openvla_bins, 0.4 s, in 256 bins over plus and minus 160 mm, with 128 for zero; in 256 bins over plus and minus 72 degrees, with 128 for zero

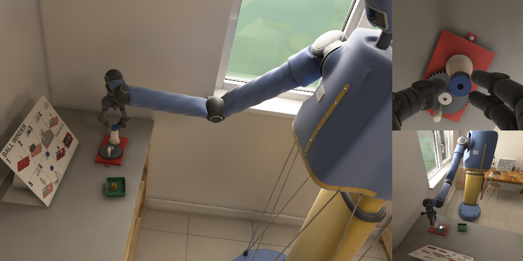R -401 -27 1752, -14 78 60, 94 -9 33, 31, tips 0 -27 176, 15 27 178, -15 26 178. Base. Camera 1237, 14 -78 -61

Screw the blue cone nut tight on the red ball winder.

130 129 128 141 58 75 55 128 128 128 128 127 128 128 128 128 128 128 128
